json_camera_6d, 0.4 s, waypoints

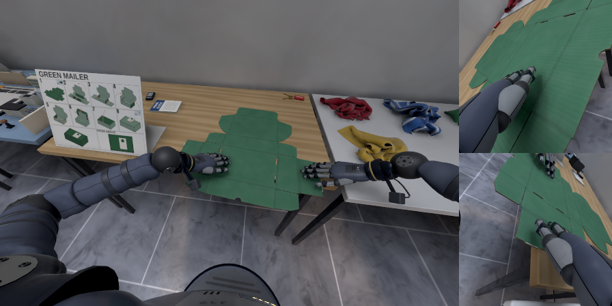R 365 128 603, -3 64 77, -89 -37 27, 30, tips 55 104 74, 27 142 97, 4 155 100, -18 144 97, -40 121 87. L -78 96 631, 2 64 77, -74 53 -42, 31, tips 55 -104 74, 26 -143 97, 5 -156 99, -17 -144 98, -40 -122 86. Base. Head 8 49. Camera 1302, 0 -66 -75
{"right": {"position": [0.365, 0.128, 0.603], "rotation": [-0.458, 0.675, -0.578, -0.889, -0.367, 0.275], "gripper": 0.030, "thumb": [0.055, 0.104, 0.074], "index": [0.027, 0.142, 0.097], "middle": [0.004, 0.155, 0.100], "ring": [-0.018, 0.144, 0.097], "little": [-0.040, 0.121, 0.087]}, "left": {"position": [-0.078, 0.096, 0.631], "rotation": [0.673, 0.558, -0.486, -0.740, 0.528, -0.418], "gripper": 0.031, "thumb": [0.055, -0.104, 0.074], "index": [0.026, -0.143, 0.097], "middle": [0.005, -0.156, 0.099], "ring": [-0.017, -0.144, 0.098], "little": [-0.040, -0.122, 0.086]}, "base": [0.000, 0.000, 0.000], "head": [0.141, 0.851]}

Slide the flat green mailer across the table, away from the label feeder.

{"right": {"position": [0.376, 0.138, 0.602], "rotation": [-0.434, 0.677, -0.595, -0.901, -0.326, 0.286], "gripper": 0.015, "thumb": [0.056, 0.104, 0.074], "index": [0.027, 0.143, 0.096], "middle": [0.005, 0.140, 0.114], "ring": [-0.018, 0.145, 0.097], "little": [-0.041, 0.124, 0.083]}, "left": {"position": [-0.072, 0.114, 0.622], "rotation": [0.685, 0.548, -0.479, -0.728, 0.514, -0.454], "gripper": 0.015, "thumb": [0.055, -0.104, 0.074], "index": [0.028, -0.144, 0.097], "middle": [0.008, -0.146, 0.110], "ring": [-0.018, -0.145, 0.099], "little": [-0.040, -0.124, 0.084]}, "base": [0.000, 0.000, 0.000], "head": [0.138, 0.851]}
